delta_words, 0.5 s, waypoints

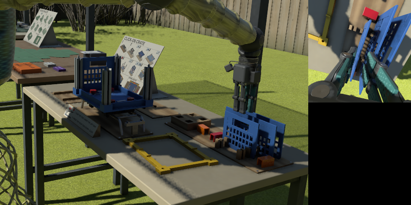R 327 392 1391, 1 100 -1, 84 0 54, 24. Base. Camera 562, 1 27 96, 100 -5 0

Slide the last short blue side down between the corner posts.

R left 1 down 43 tipaway 1 cw 1 B500500500
